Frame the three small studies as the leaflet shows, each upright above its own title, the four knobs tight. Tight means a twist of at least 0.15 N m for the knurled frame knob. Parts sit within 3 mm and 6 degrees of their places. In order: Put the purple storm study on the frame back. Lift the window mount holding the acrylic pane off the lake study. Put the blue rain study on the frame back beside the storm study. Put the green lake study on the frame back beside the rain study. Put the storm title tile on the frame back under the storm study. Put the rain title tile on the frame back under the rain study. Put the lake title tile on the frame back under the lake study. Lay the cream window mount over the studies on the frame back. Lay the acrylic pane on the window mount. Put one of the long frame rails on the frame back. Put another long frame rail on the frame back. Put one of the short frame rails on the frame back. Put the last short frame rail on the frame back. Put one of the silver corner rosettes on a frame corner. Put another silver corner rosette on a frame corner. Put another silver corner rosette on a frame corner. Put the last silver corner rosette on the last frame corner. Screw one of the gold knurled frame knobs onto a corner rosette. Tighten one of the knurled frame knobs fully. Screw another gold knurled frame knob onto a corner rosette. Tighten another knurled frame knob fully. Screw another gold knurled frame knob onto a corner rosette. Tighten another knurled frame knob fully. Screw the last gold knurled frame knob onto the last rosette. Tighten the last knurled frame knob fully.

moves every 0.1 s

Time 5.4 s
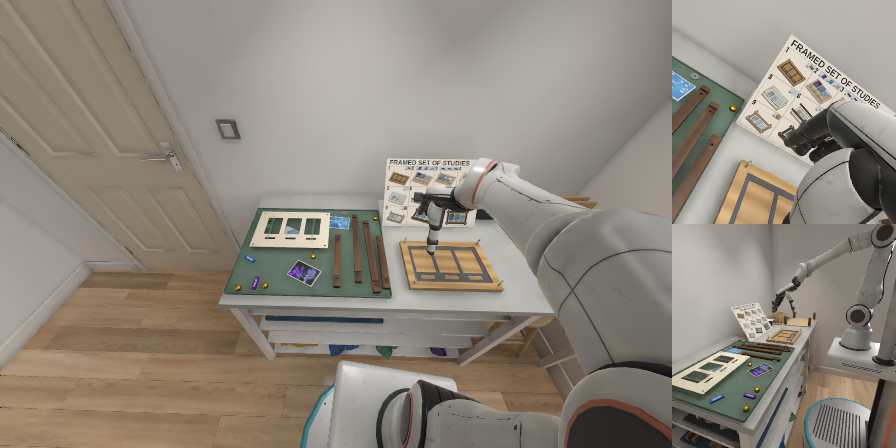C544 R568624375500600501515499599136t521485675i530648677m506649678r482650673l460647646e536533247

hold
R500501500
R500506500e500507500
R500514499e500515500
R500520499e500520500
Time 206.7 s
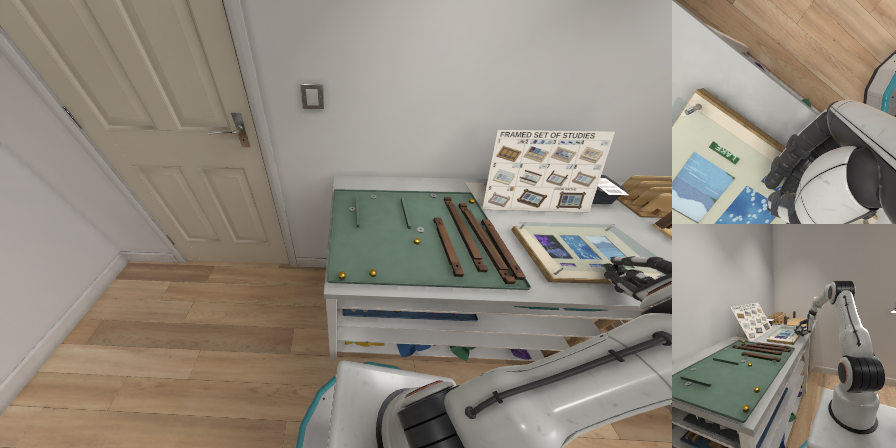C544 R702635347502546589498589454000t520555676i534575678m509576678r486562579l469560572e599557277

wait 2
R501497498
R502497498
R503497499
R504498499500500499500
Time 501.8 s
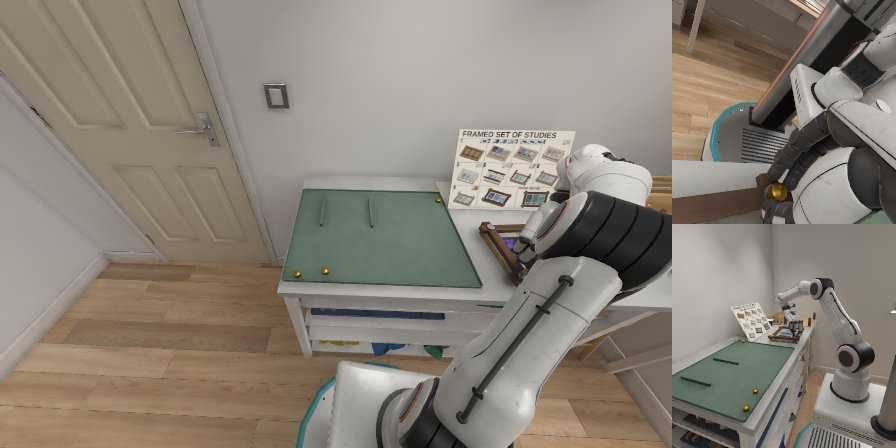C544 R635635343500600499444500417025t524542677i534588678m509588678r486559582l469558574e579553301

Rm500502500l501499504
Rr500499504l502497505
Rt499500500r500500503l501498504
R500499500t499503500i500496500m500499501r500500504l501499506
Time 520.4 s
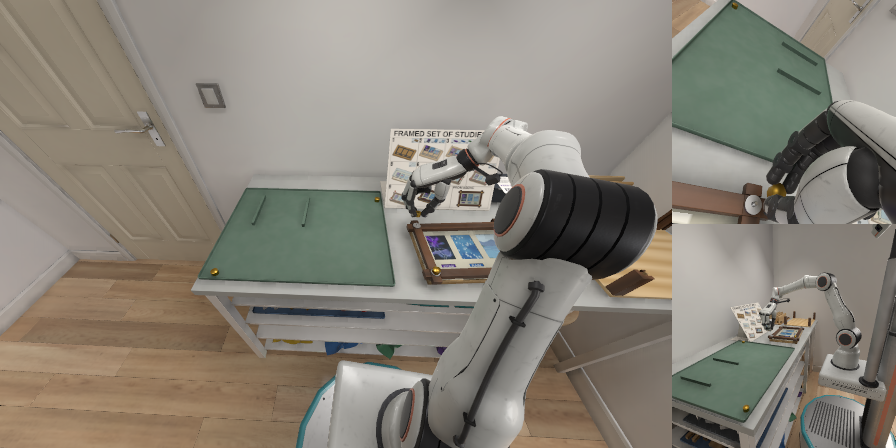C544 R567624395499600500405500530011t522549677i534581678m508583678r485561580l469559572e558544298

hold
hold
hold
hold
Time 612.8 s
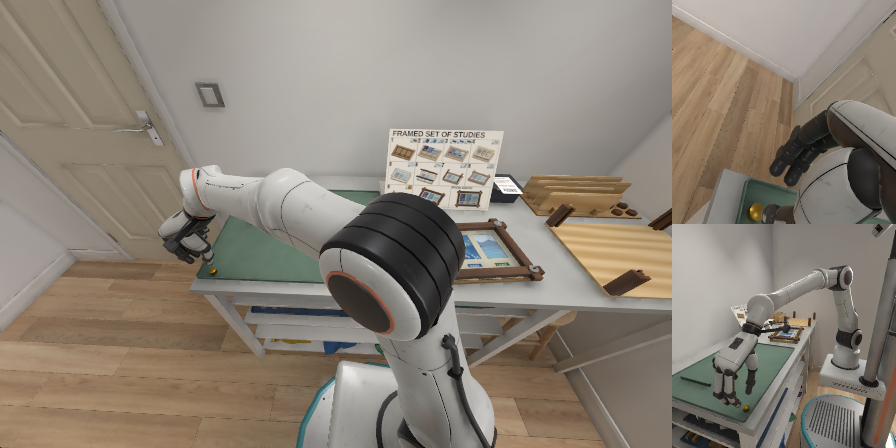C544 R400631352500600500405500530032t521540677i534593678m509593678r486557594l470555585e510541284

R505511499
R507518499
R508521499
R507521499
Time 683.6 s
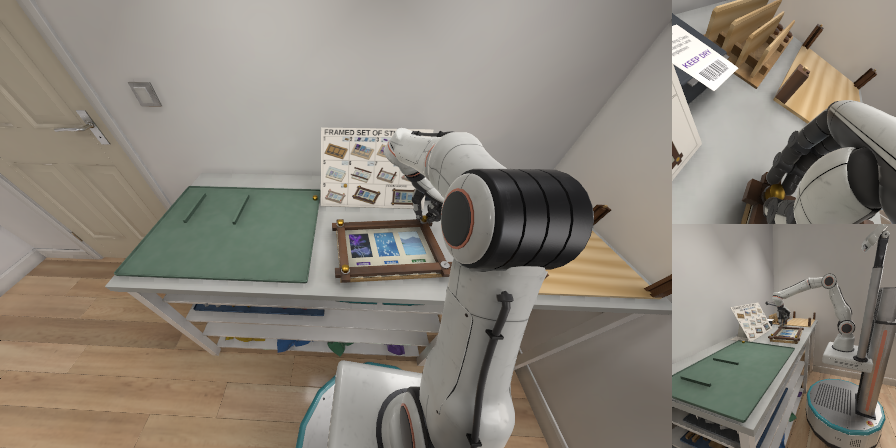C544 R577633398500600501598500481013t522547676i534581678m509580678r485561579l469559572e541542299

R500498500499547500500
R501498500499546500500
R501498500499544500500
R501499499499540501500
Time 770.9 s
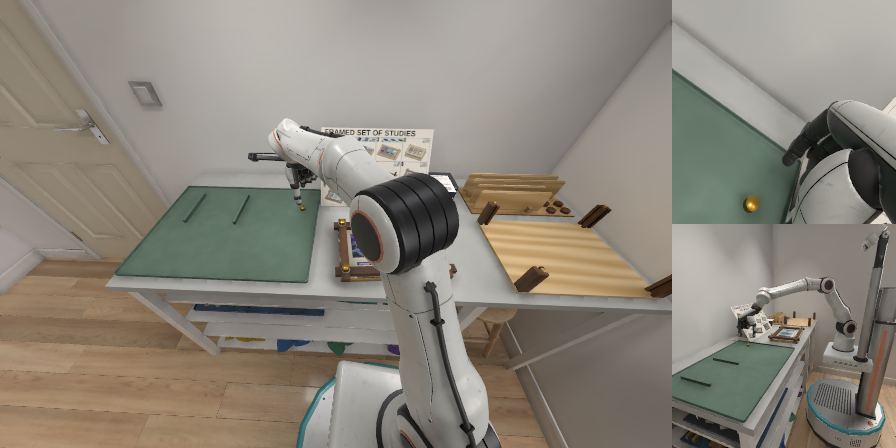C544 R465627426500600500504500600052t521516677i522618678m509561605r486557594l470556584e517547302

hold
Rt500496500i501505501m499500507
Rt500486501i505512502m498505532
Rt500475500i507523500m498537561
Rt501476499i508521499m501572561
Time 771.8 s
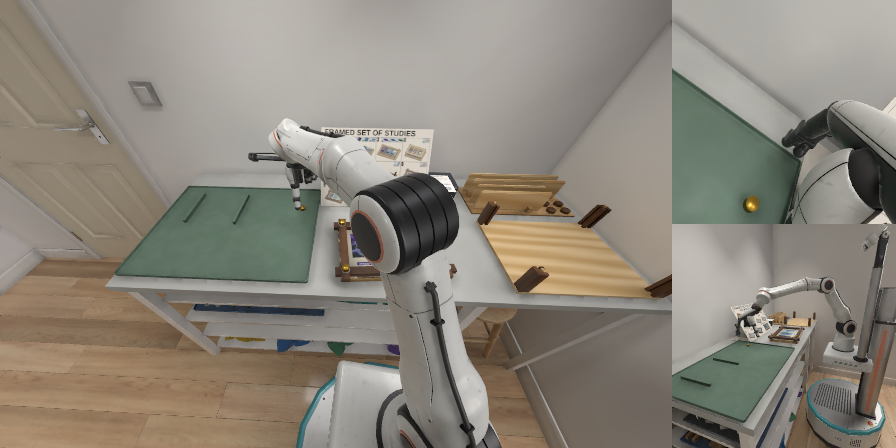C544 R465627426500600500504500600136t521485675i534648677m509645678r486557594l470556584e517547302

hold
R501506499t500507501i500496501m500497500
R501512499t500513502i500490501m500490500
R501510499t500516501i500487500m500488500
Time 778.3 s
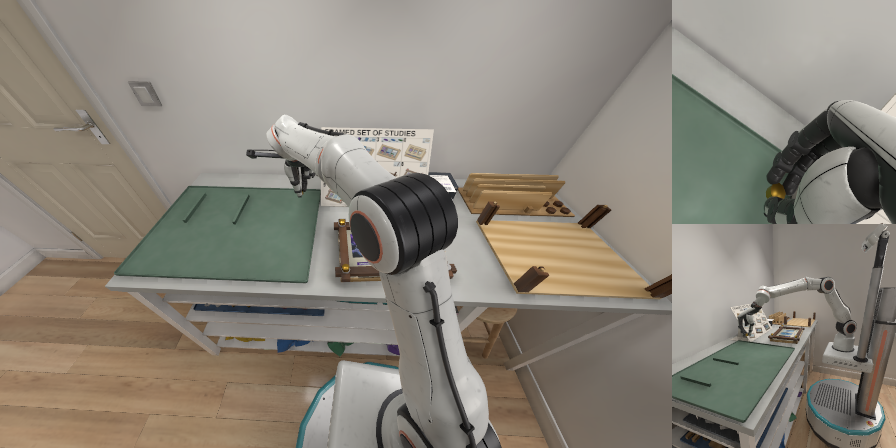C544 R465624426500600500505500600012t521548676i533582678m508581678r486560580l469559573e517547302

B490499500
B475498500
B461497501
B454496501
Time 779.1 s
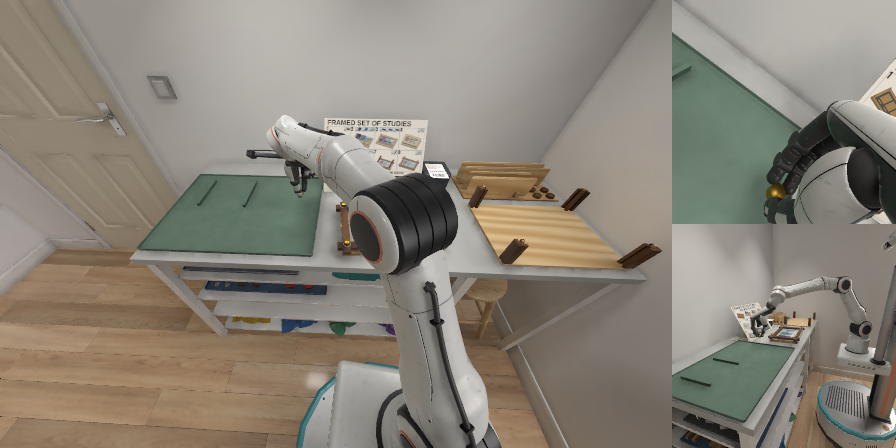C544 R465624426500600501505499600012t521548676i533582678m508581678r486561580l469559572e517547303

hold
hold
R501498499
hold
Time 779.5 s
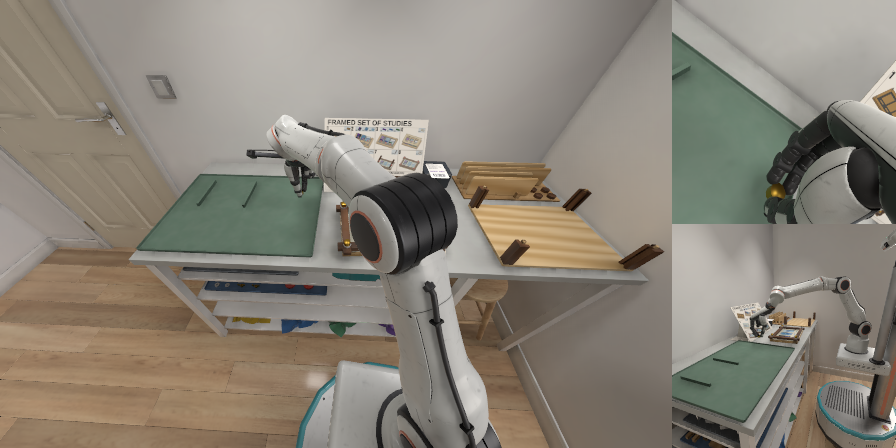C544 R465624426500600500505500600012t521548676i533582678m508581678r486561580l469559572e517548302

hold
R508498496500498500500
R518498492500496500500
R533498486500493501500
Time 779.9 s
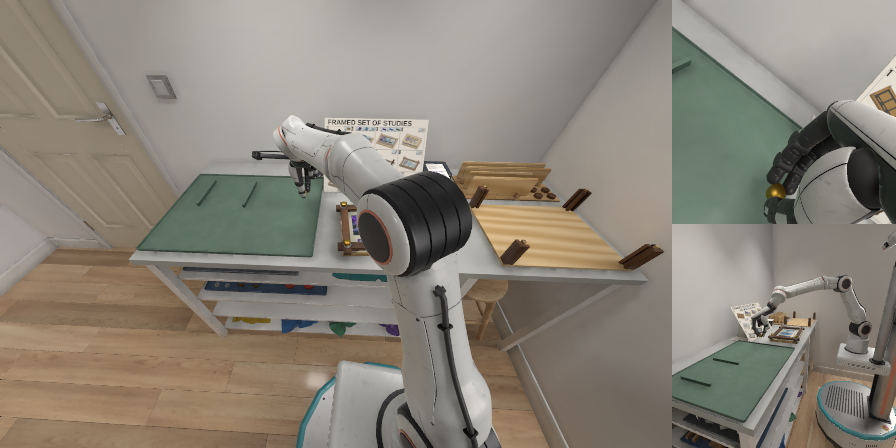C544 R470624424501600500500500600012t522548676i533582678m508581678r486561580l469559572e519546300

R545498481500489501500
R555497477500487500500
R559497475499486500500
R559498475499486500500
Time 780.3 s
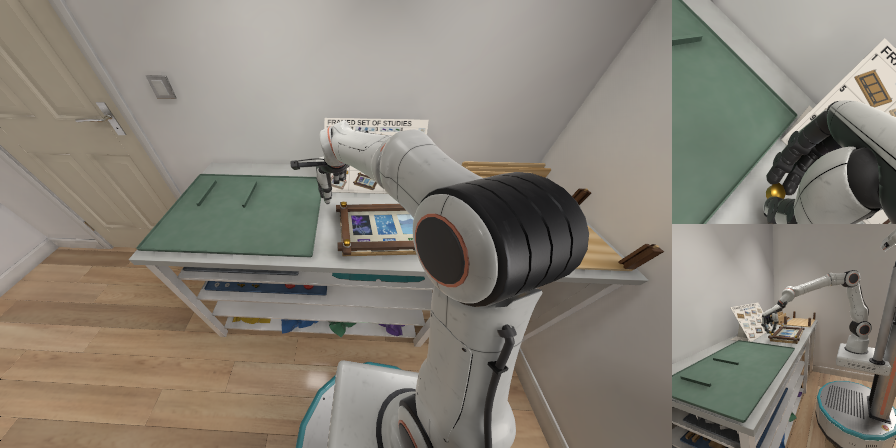C544 R493624414500600501480499598012t521548676i533582678m508581678r486561580l469559572e531538288

R557499477499486500500
R556499477499487500500
R556498477499487501500
R557498476499486501500
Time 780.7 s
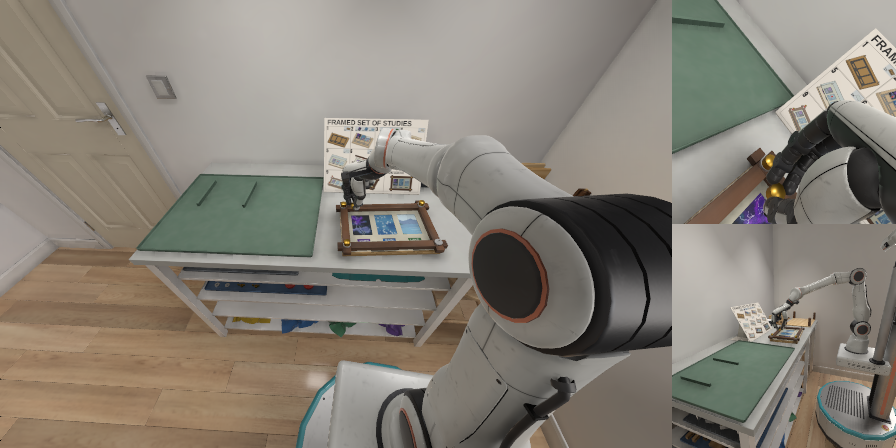C544 R517624405500600502461498592012t521548676i533582678m508581678r486561580l469559572e539534277

R558498476498486500500
R559499476498486500500
R560499475498485500500
R561499474498485500500t500511497
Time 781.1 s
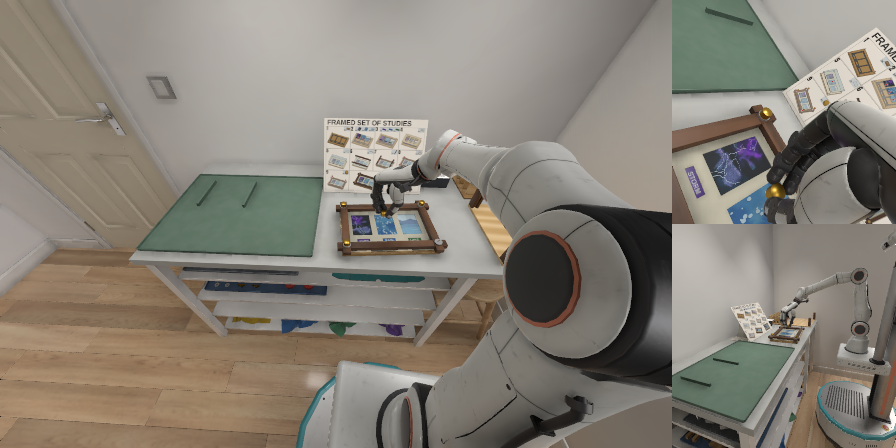C544 R542624394500600502441498581012t521548676i533582678m508581678r486561580l469559572e543533273

R562499474498485500500
R561500475498485500500
R561499475497485499500
R558500476497486499500
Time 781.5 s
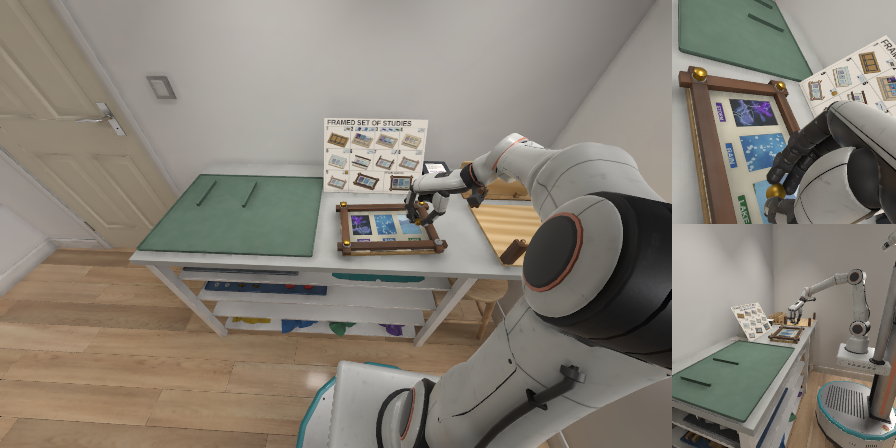C544 R568623383500600503425498566012t521548676i533582678m508581678r486561580l469559572e549534276

R554500478497487500500
R544500481497489500500
R530500487497493499500
R516500493497496499500
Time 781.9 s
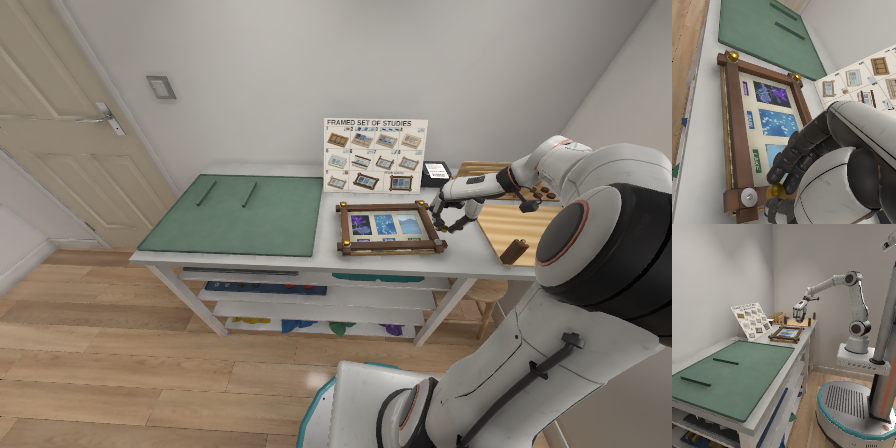C544 R583624377500600502417498556012t521548676i533582678m508581678r486561580l469559572e556536281

R506500497
hold
hold
hold
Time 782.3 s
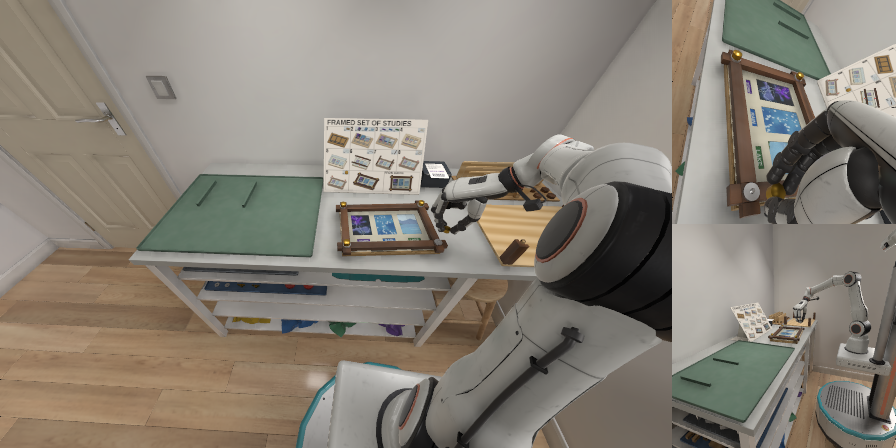C544 R585624376500600500416500555012t521548676i533582678m508581678r486561580l469559572e557537282

hold
hold
R499500500
hold
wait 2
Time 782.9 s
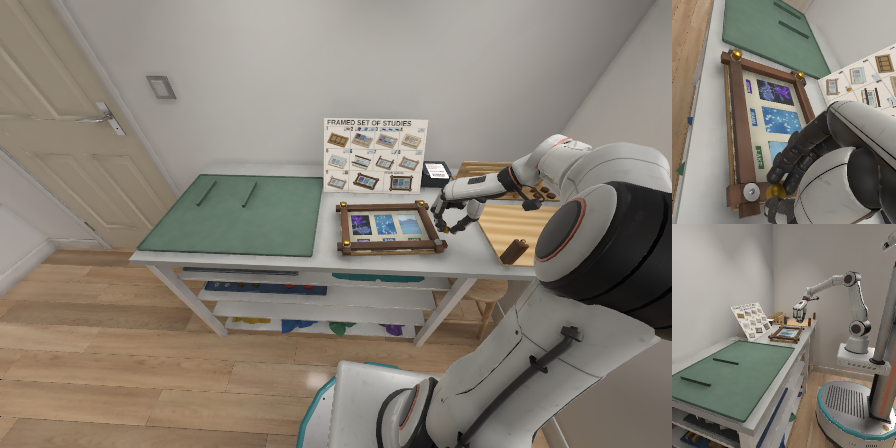C544 R585624376500600500416500555012t521548676i533582678m508581678r486561580l469559572e557537282

R498502497
R496506496
R493510494
R493512493
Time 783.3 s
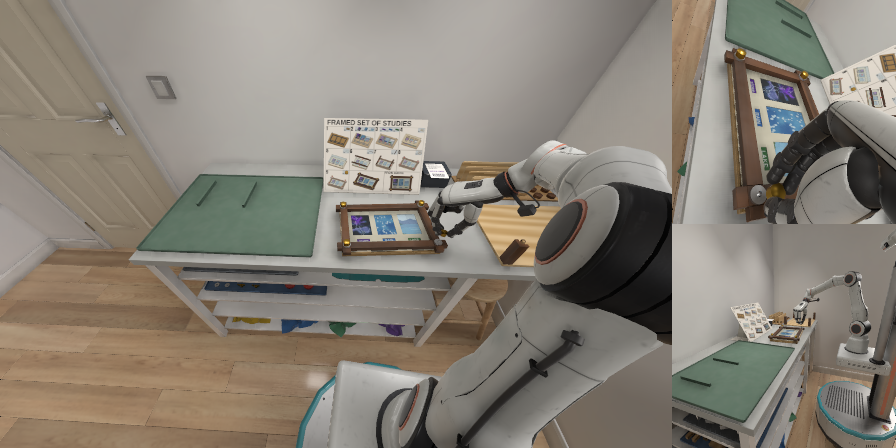C544 R583628375500600500416500555012t521548676i533582678m508581678r486561580l469559572e556536281

R494510494
R496507495
R497503497
hold
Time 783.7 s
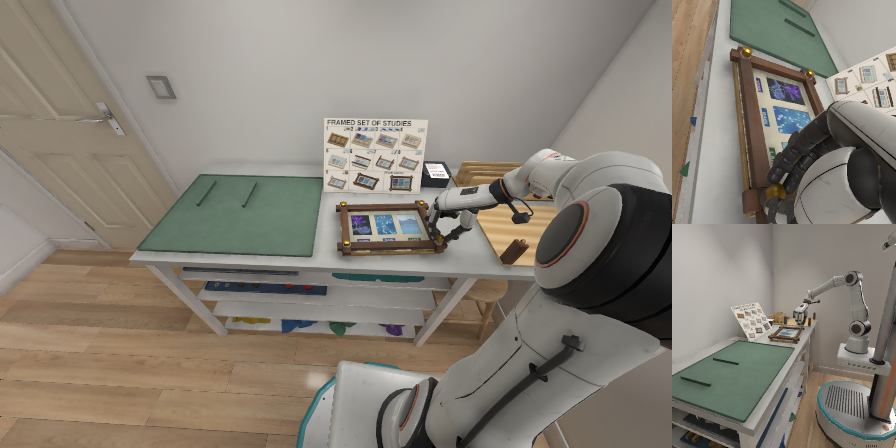C544 R581630373500600500416500555012t521548676i533582678m508581678r486561580l469559572e555536280

hold
hold
R500501499t501513496i499493497
R501502500m500494497
R501502500t501514496
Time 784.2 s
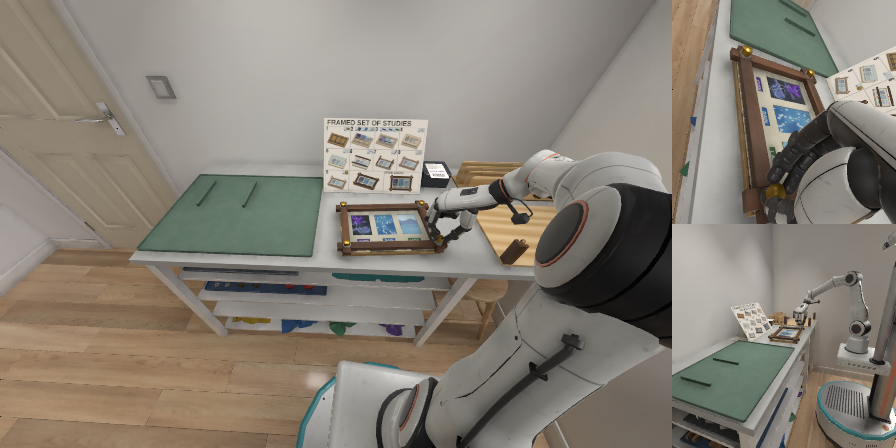C544 R581631374500600500416500555012t521548676i534581678m508581678r486561580l469559572e556536280

R500502499
R499502499
R500502499
hold
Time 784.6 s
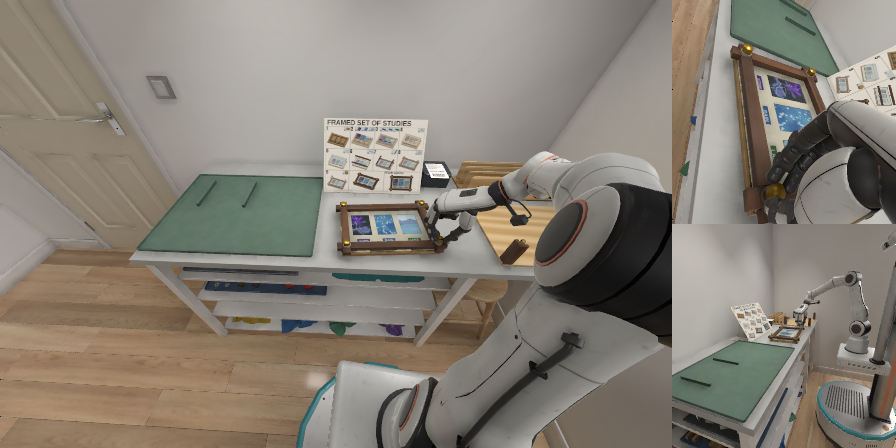C544 R581632374500600500416500555012t521548676i534581678m509581678r486561580l469559572e556536281

hold
hold
Rt501512496
R500500500501503500500
R499501500501520500500t501511497i498494498m500495498
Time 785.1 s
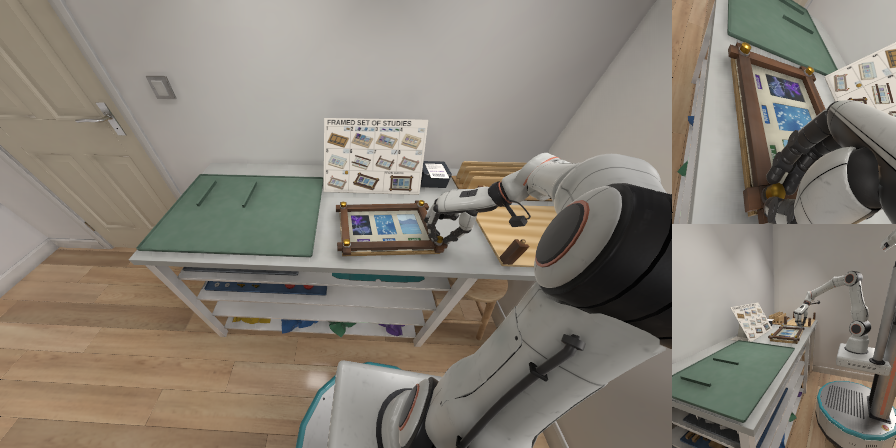C544 R581633374500600500417500556012t521548676i534581678m509581678r486561580l469559572e556536280

R500500499500538500500
R500498499501542499500t501511497m500497499
R499498499501538499500
R499498499501536499500i499494498
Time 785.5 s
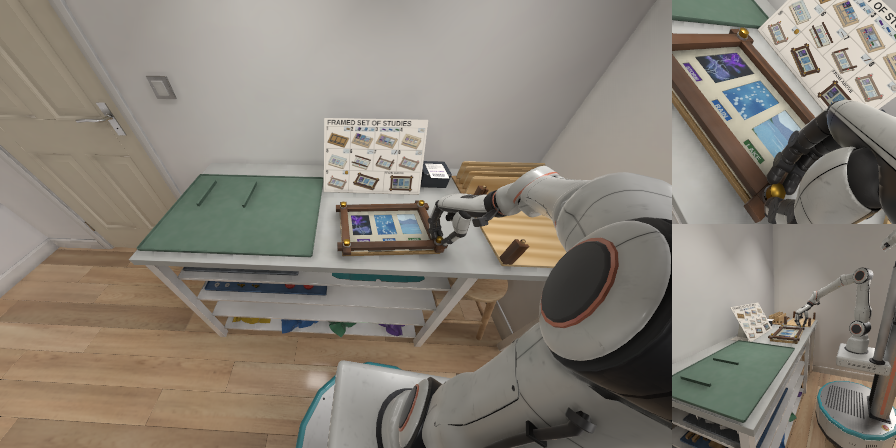C544 R581633373499600499466501594012t521548676i533582678m509581678r486561580l469559572e546533267

R500498500501531499500
R499498500501525498500
R499498500501521498500
R500498500501520498500
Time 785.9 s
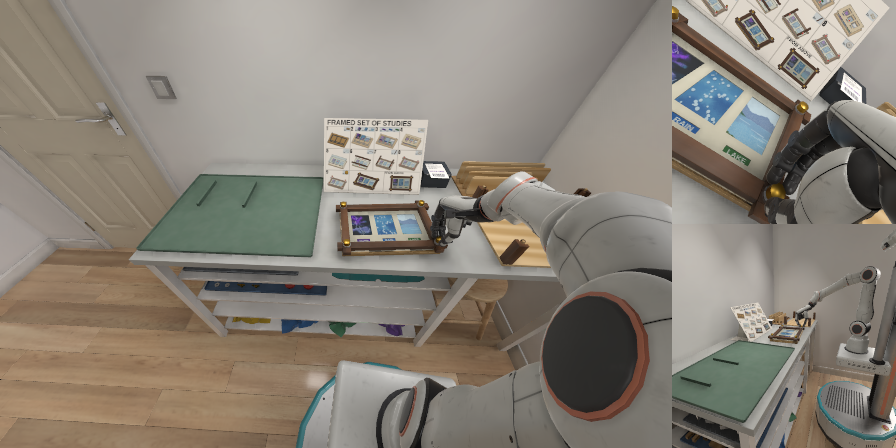C544 R581633373499600499503501600012t520548676i534581678m509581678r486561580l469559572e540532258

R500498500501520499500
R499498500501520499500
R499498501500519499500
R499498501500518499500
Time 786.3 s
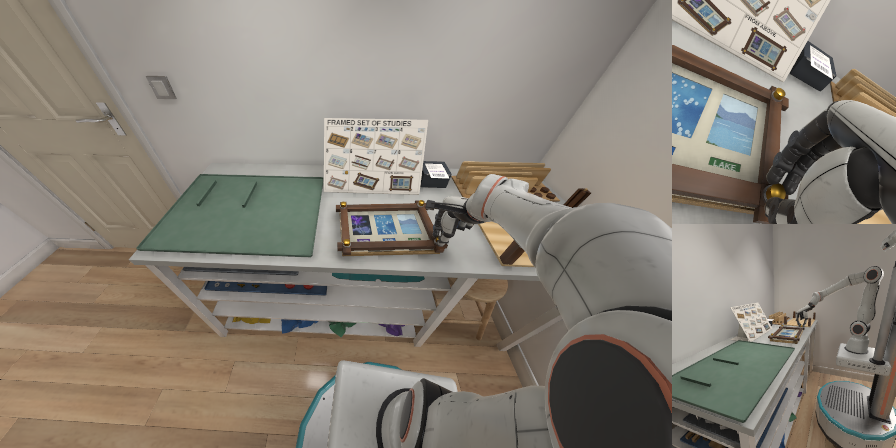C544 R581633373499600500533500595012t520548676i534581678m509582678r486561580l469559572e538532253

R500498501500517499500
R500498501500518499500t503510497i499495499m500495498
R499498501500518499500
R499498501500520499500
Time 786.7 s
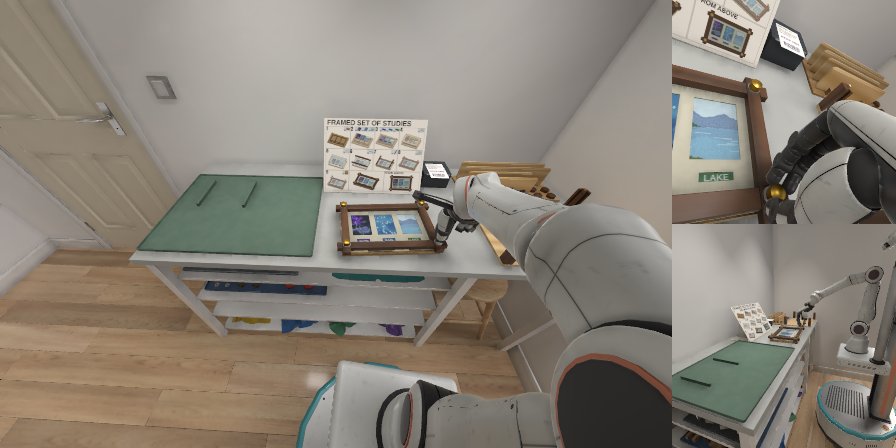C544 R581633373499600500557500582012t520547676i534581678m509582678r486561580l469559572e538532252

R499498501500522499500
R499498501500524499500
R500498501500524499500
R500498501499530499500t504510497
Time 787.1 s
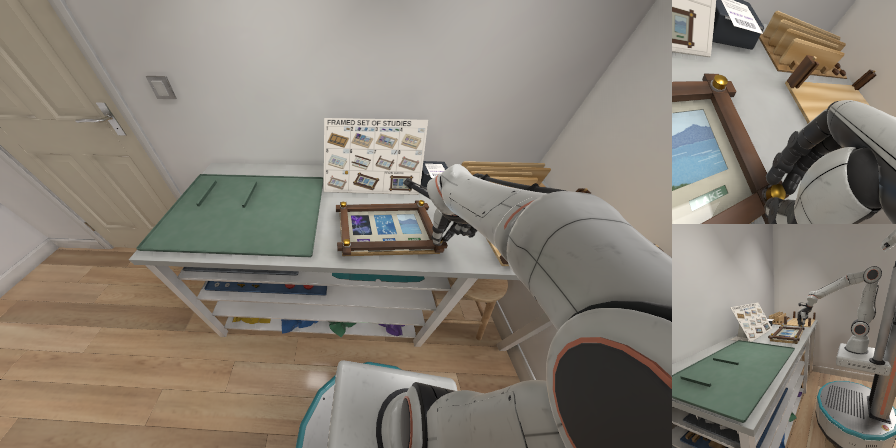C544 R581633373499600501583500556012t520547676i534581678m509582678r486561580l469559572e539532255

R500498501499541499500
R500498502499548499500
R500498502499550499500
R500499502499551500500
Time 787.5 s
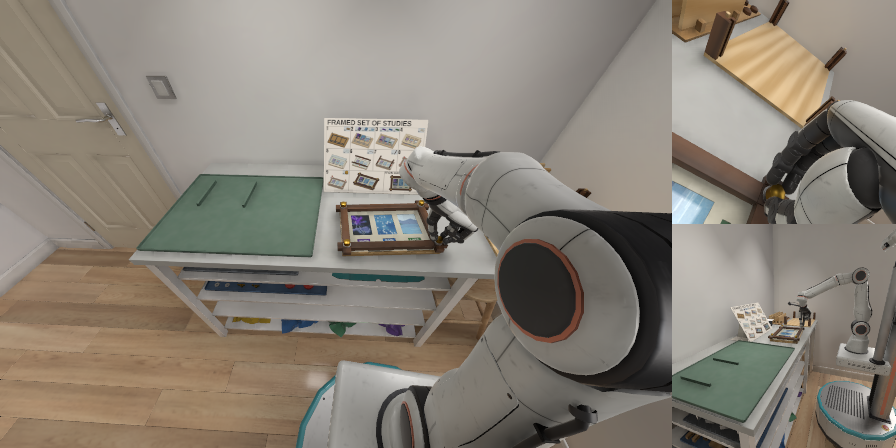C544 R581633373500600502600500497012t521548676i534581678m509582678r486561580l469559572e541533272

R500499501499552500500
R501499501499553500500
R501500500499553501500
R501501500499553501500t503509498m500493496
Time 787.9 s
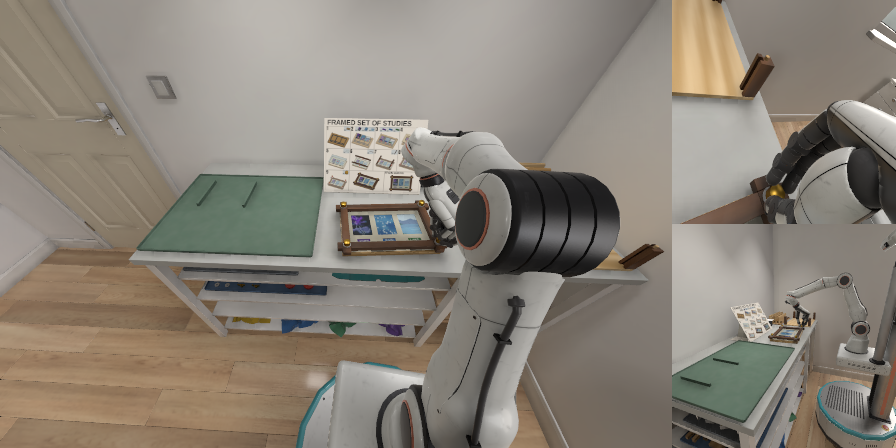C544 R582632373501600502568501427011t522549675i534580678m509582679r486561580l469559572e544540295

R500501500499553501500
R500501499499553502500
R501502499500553502500
R500502499500552502500
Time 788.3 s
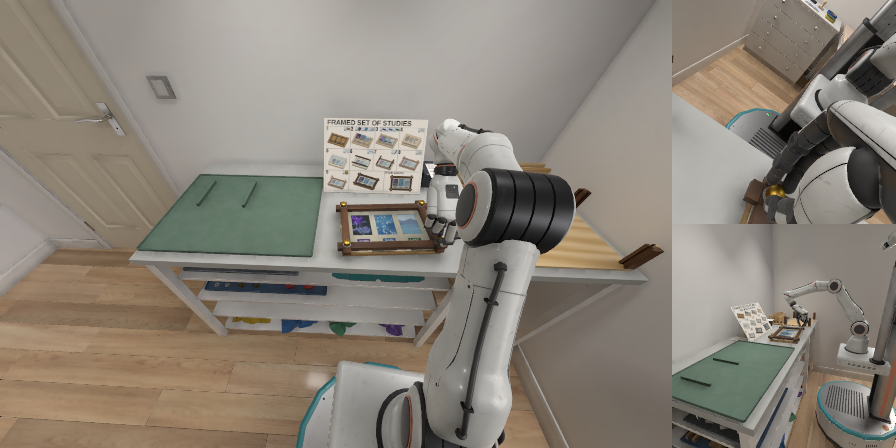C544 R581632373502600501496501400010t522549676i534580678m509582677r486561580l469559572e552549309

R500502499500551502500
R500502499500549502500
R500502499501548501500
R500502499501546501500
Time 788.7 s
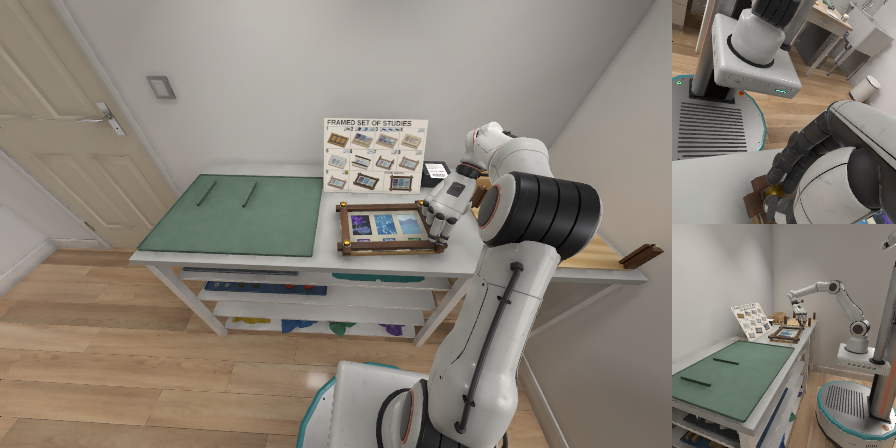C544 R581632374502600499423501436010t523549676i534581678m509582677r486561580l469559572e561550308

R500501499502531502500
R500501499502512502500
Rt500508498m499494498
hold
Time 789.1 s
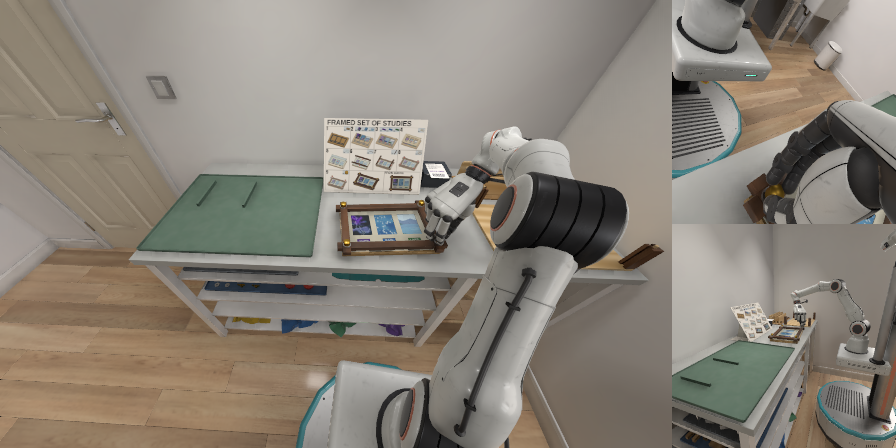C544 R581632374501600500413501451010t523549676i534581678m509581677r486561580l469559572e563548304

hold
R500500499
R500498499
R500497500
Rt500503499i499497499m500497499r499500500
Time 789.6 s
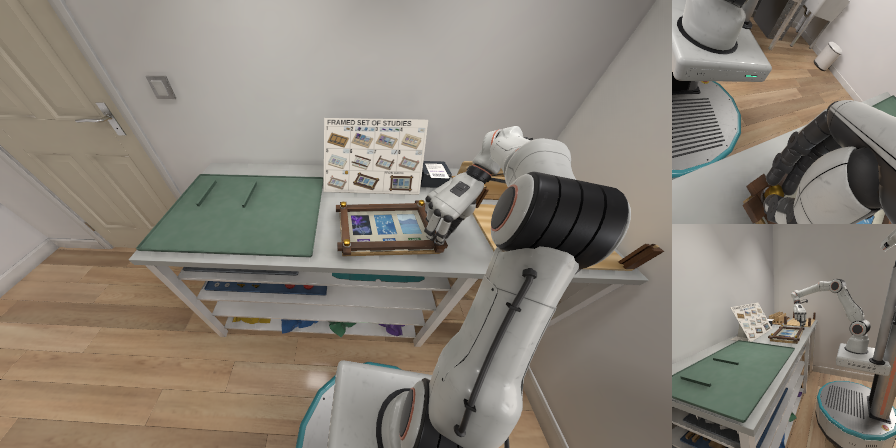C544 R581631374500600500413500451008t523551675i533580678m509581677r486561580l469559572e563548304

Rt499501500i499498499r500499502l501499502
Rt499500500i500498499m500497499r500498504l501499503
Rr500499502
Ri500499500m500499500r500500499l500500499
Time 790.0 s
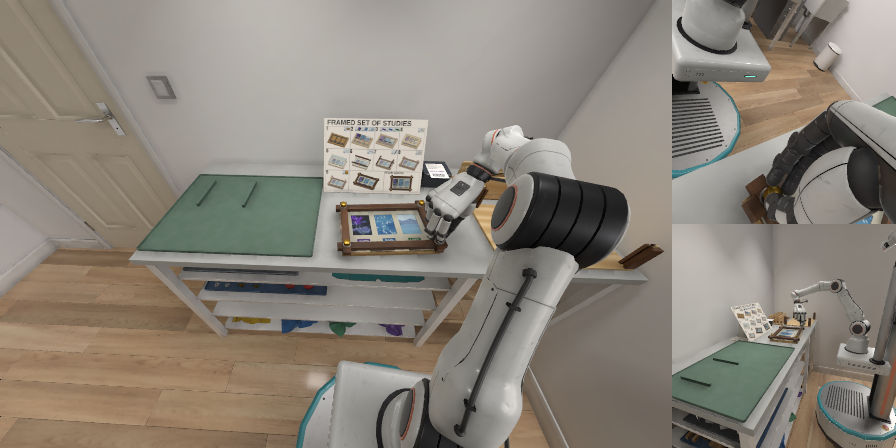C544 R581631374500600500413500451006t523552675i533579677m509580677r486560583l470558575e563548304

Rt500499500i500501501m500501500l500501498
Ri500502500m500502500r500501498l500501498
Rt500498500i500503500m500502500
Rt500497500i500503500m500503500
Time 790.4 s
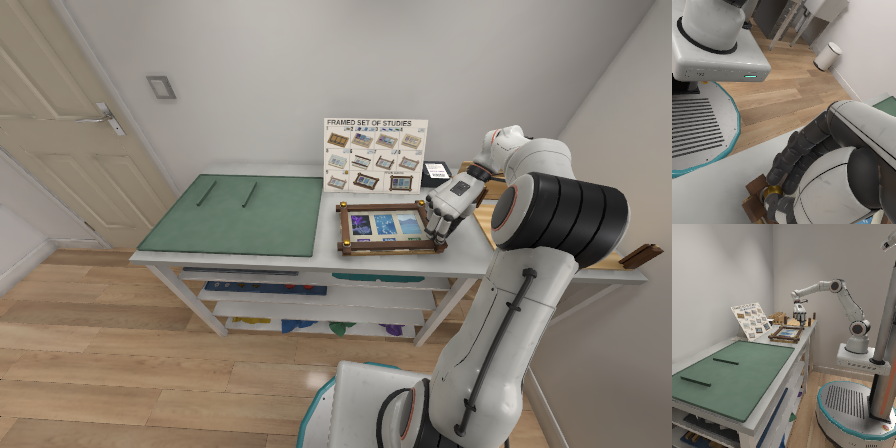C544 R581631374500600500413500451008t523551675i533580677m509581677r486561581l469559573e563548304

Rt500494500i500506500m500505500
Rt499492501i500510500m500507500r500499502l500499502
Rm500506500r500497509l501496505
Rt499498501i500504501l500498506
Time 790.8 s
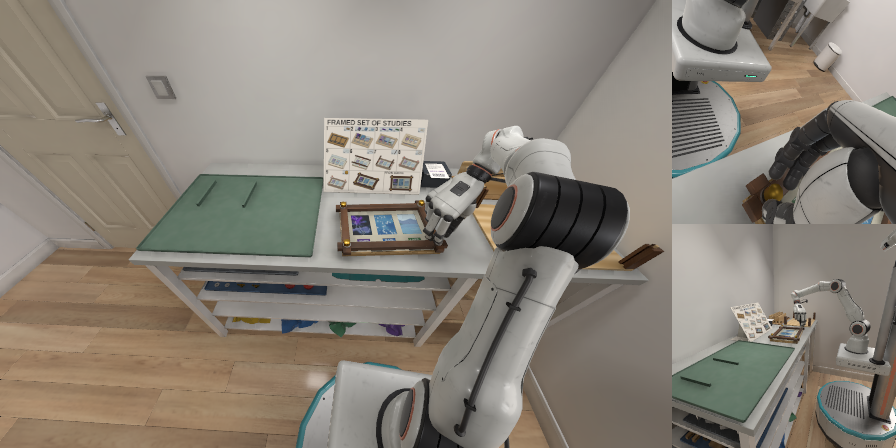C544 R581631374500600500413500451025t522543676i533590677m509589677r486559584l469557575e563548304

Rr500499505l501499504
R499501498r500500503l501500502
R499503498500499500500r500500503l501500502
R499502499500485500500l500500502
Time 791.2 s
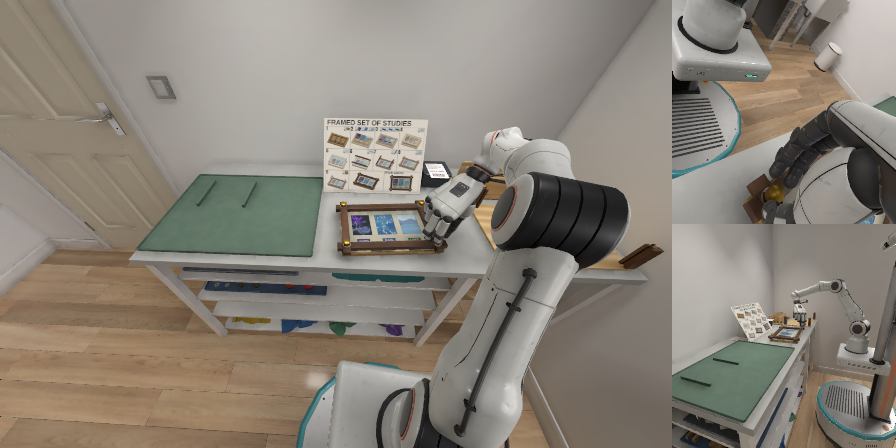C544 R581632373500600500413500450025t522543676i533590678m509590677r486558591l470556580e563548304

R499500499500467500500r500500503l500500502
R499499500500456500500l500500502
R499499500499452500500m500500501l500500502
R499500500498450499500l501500502
